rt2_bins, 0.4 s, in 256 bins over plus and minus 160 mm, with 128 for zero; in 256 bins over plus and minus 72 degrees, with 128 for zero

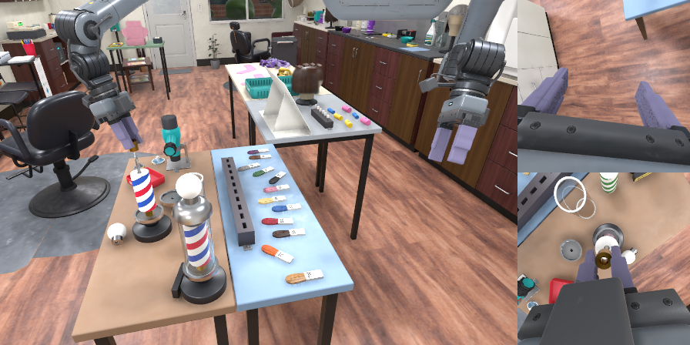R 325 -617 299, 4 34 -94, 99 -11 0, 22. L 326 137 323, 42 -20 -88, -90 -5 -42, 94. Camera 1006 -120 641, -85 -19 -50, -21 98 -2

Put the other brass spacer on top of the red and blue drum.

0 129 128 118 128 128 128 207 128 128 128 128 128 128 0
